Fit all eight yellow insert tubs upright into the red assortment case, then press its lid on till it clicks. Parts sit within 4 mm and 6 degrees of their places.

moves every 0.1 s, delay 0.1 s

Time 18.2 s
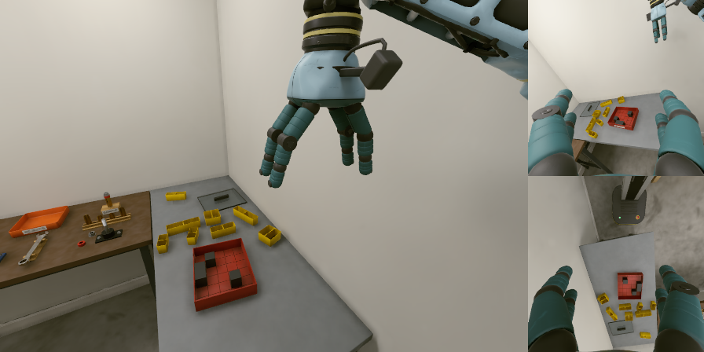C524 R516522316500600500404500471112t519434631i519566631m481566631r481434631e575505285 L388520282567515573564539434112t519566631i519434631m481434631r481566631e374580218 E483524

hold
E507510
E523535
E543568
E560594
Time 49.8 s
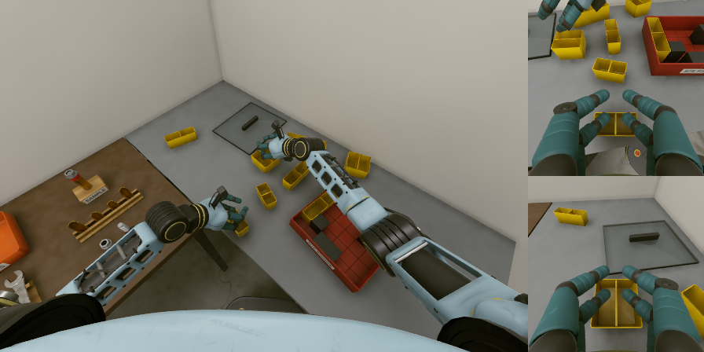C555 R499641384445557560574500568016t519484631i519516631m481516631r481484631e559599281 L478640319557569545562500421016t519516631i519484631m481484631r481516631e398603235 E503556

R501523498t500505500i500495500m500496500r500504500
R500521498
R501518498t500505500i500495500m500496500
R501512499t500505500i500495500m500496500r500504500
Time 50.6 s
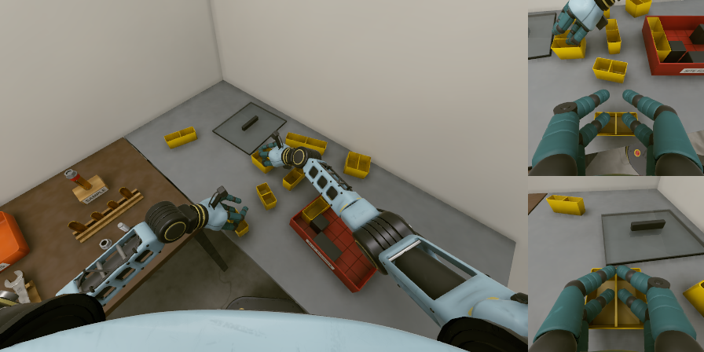C555 R499651384445557560574500568000t519494632i519507631m481509631r481491631e556598281 L478640319557569545562500421016t519516631i519484631m481484631r481516631e398603235 E503556

R500490498m500495500r500502500
R501483498t500504498i500495497m500496498r500503498
R501480498i500494497m500495498r500504498e511500500
R501482499i500494497
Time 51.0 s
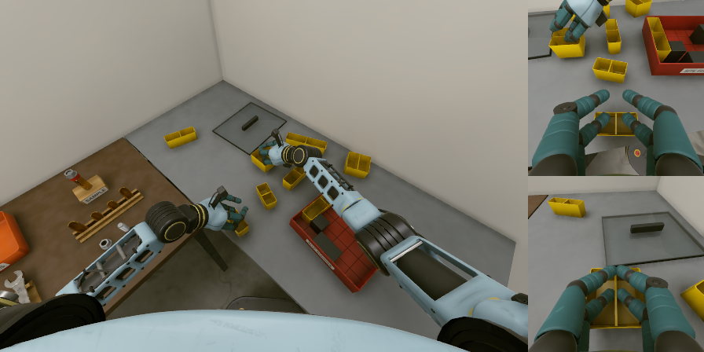C555 R499647384445557560574500568000t519495631i519507631m481508631r481491631e558599281 L478640319557569544562500421016t519516631i519484631m481484631r481516631e398603235 E503556

Rm500496498
hold
hold
hold
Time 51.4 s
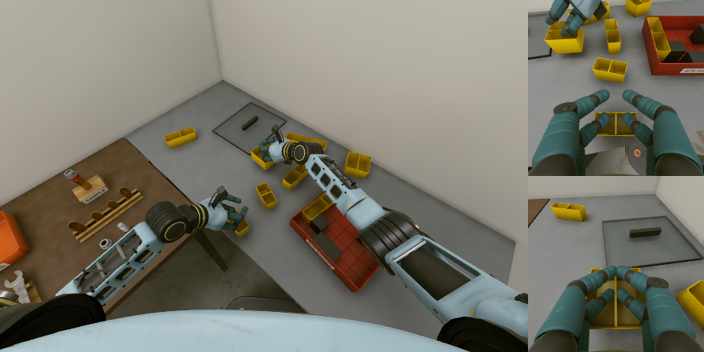C555 R499644384445557560574500568000t519495631i519507631m481507631r481492631e559598281 L478640319557569544562500421016t519516631i519484631m481484631r481516631e398603235 E503556

hold
Rt500503498i500495497
hold
hold
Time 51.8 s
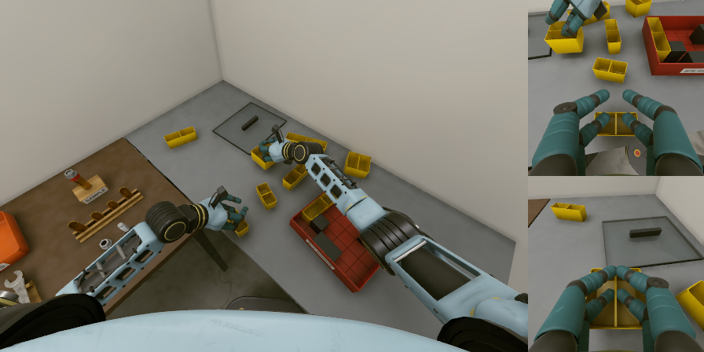C555 R499644384445557560574500568000t519495631i519507631m481507631r481492631e559598281 L478640319557569545562500421016t519516631i519484631m481484631r481516631e398603235 E503556

Ri500495498
Rt500502499
hold
R501496498i500496498
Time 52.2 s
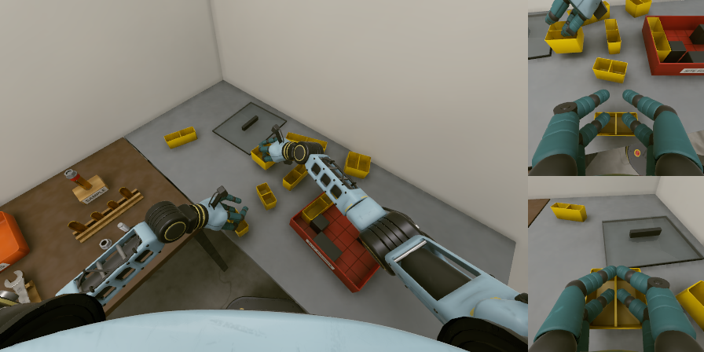C555 R499644384445557560574500568000t519494631i519507631m481507631r481492631e559598281 L478640319557569545562500421016t519516631i519484631m481484631r481516631e398603235 E503556

R502487496i500496498
R506477492
R513469482500501500500
R522467471
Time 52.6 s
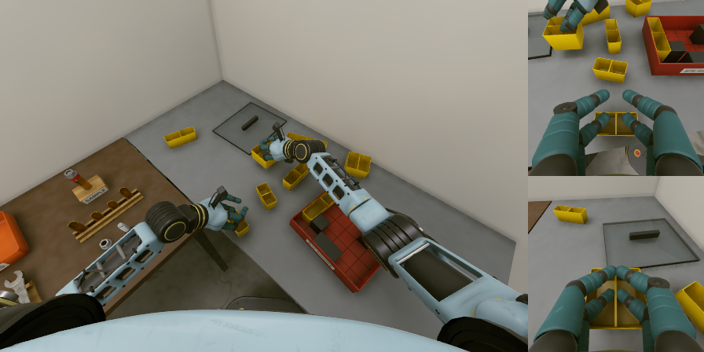C555 R501639382445557561574500567000t519494631i519507631m481507631r481492631e563600279 L478640319557569544562500421016t519516631i519484631m481484631r481516631e398603235 E503556

R530473459
R536481451500501501500
R539490447500501501500t500502499
R540495445500501501500
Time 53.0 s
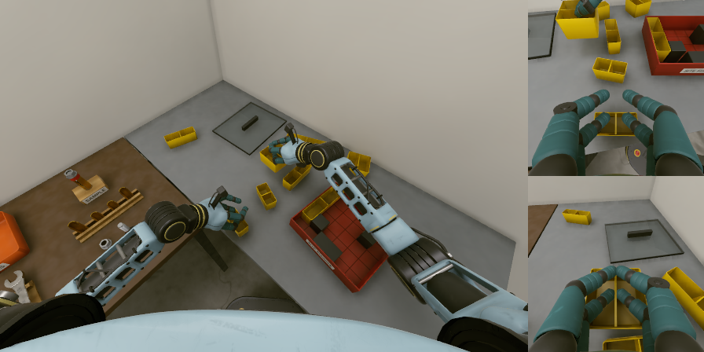C555 R511631368446557562575500566000t519494631i519507631m481507631r481492631e577605266 L478640319557569544562500421016t519516631i519484631m481484631r481516631e398603235 E503556

R540498445
R540500445500501501500 L500499499
R540500445
R540501445500501500500e544483447
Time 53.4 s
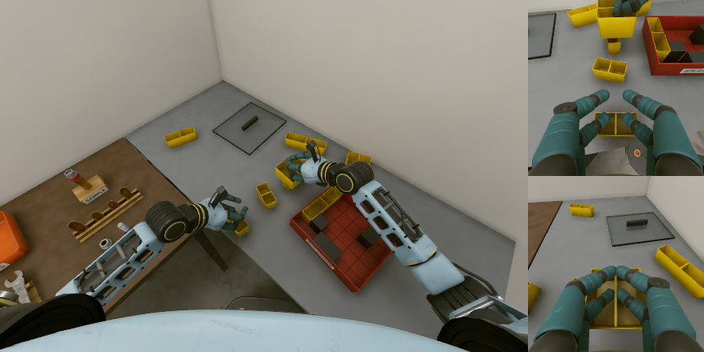C555 R524631350446557563576500565000t519494631i519507631m481507631r481492631e590606248 L478640319557569544562500421016t519516631i519484631m481484631r481516631e398603235 E503556

R540501445500501500500e544475448
R540501445500501500500t500502499
R540501445500501501500i500497498
R539502445
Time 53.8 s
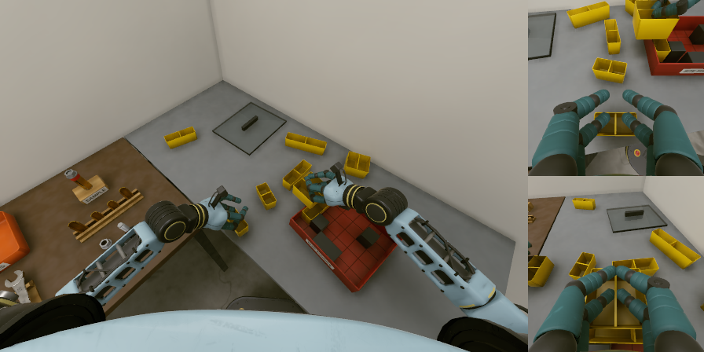C555 R537632333447556564577500564000t519494631i519507630m481507631r481492631e604596231 L478640319557569544562500421016t519516631i519484631m481484631r481516631e398603235 E503556

R539503446500501500500
R537504448500501500500
R533504453
R527505460
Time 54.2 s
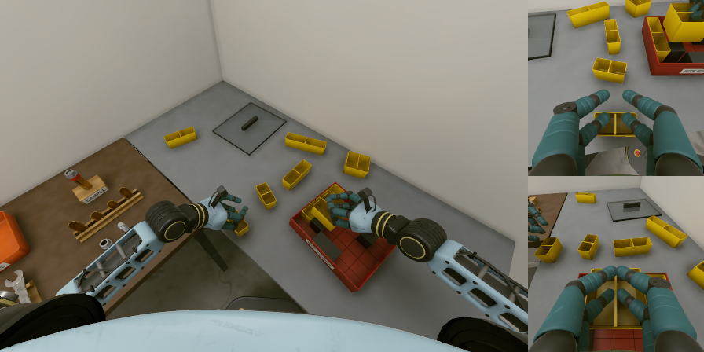C555 R550633316448556564578501563000t519494631i519507630m481507631r481492631e615578218 L478640319557569544562500421016t519516631i519484631m481484631r481516631e398603236 E503556

R521505469
R516506477
hold
R505502493
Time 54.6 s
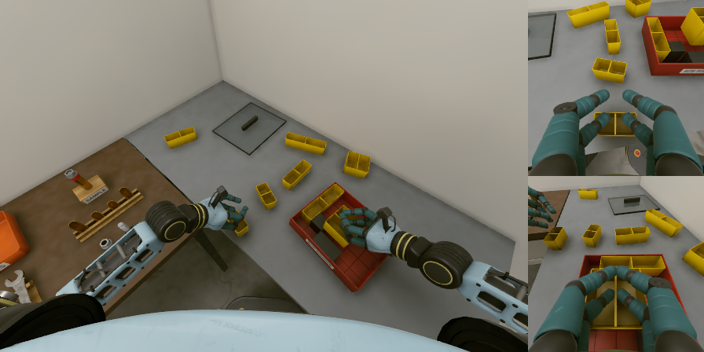C555 R556635307448556564578501563000t519494630i519507630m481507631r481492631e620565216 L478640319557569545562500421016t519516631i519484631m481484631r481516631e398603236 E503556

R502500497501501500500
hold
hold
R499500499500500500500
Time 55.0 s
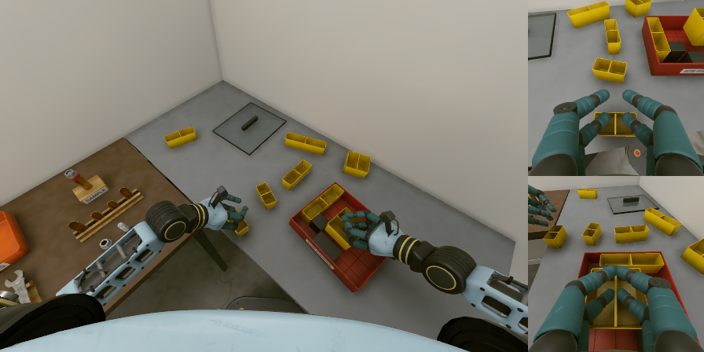C555 R556635307448556565578500562000t519494630i519507630m481507631r481492631e620565215 L478640319557569545562500421016t519516631i519484631m481484631r481516631e398603236 E503556

hold
hold
hold
hold
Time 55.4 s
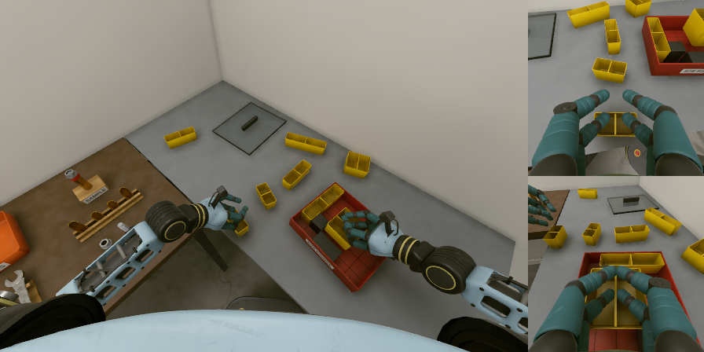C555 R556635307448556565578501563000t519494630i519507630m481507631r481492631e620565216 L478640319557569545562500421016t519516631i519484631m481484631r481516631e398603236 E503556

hold
R499499500
hold
hold
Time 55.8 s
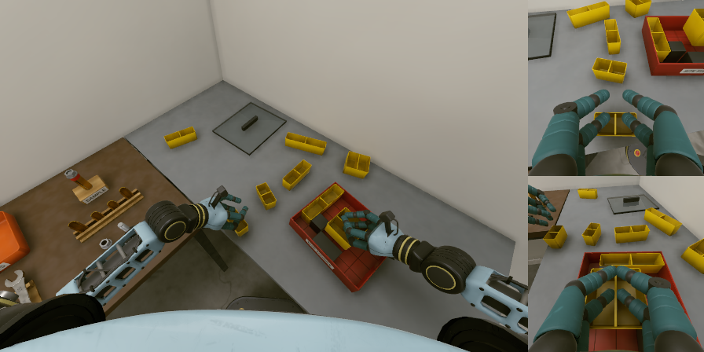C555 R556635307448556565578501563000t519494630i519507630m481507631r481492631e620565216 L478640319557569545562500421016t519516631i519484631m481484631r481516631e398603236 E503556

hold
R499501499 L499507499
R500502499 L499515499
R500502500500499501500 L499522499
R500502500 L499524499t500495500i500506500m500506500r500494500
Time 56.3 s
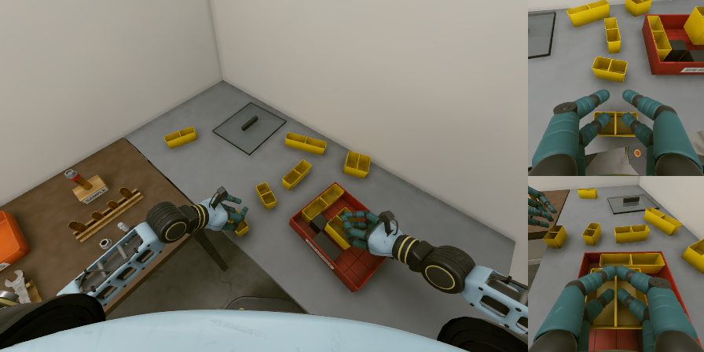C555 R556635307448556565578501563000t519494631i519507630m481507631r481492631e620565216 L478642319557569545562500421016t519516631i519484631m481484631r481516631e398603235 E503556

R500503500 L500522499
R500504500 L500519499t500495500
R499505499 L499513499t500495500i500506500m500506500r500494500
R499506499 L499508499t500495500i500506500m500506500r500494500
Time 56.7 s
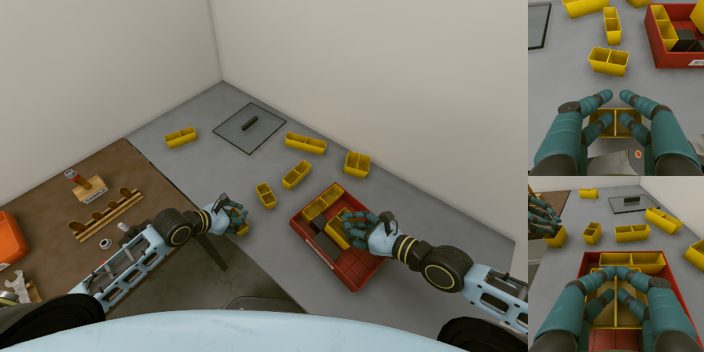C555 R556637307447555564578501563000t519494631i519507630m481507631r481492631e621564219 L478649319557569545562500421006t519511631i519489631m481489631r481511631e399604235 E503556

R499506499 L499504499t500495500i500506500m500506500r500494500
R500507499 Lt500498499i500503499m500503499r500497499
R500507499 L500497499t500494496i500510494m500512494r500489494
R499506499 L500491499t500488492i500519488m500521487r500479487
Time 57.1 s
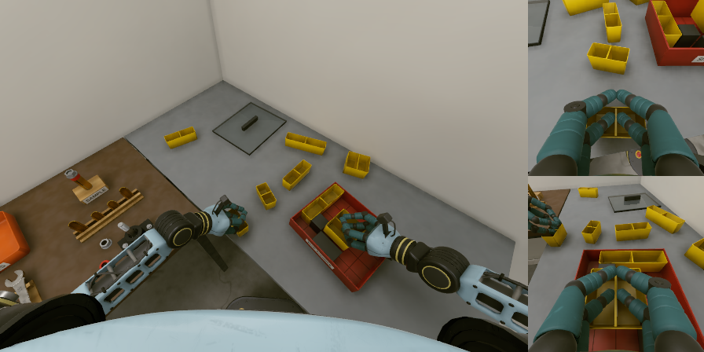C555 R556639307447555564578501563000t519494630i519507630m481507631r481492631e621565220 L478651319557569545562500421000t519507631i519493631m481492632r481508632e400604235 E503556

R499505500 L500484500t500487493i500520488m500523487r500478487
R499503499 L499480499t500494498i500510495m500513494r500487494
R500502499 L499484499t500501500i500501499m500504498r500496498
L499490499t500501500i500500499
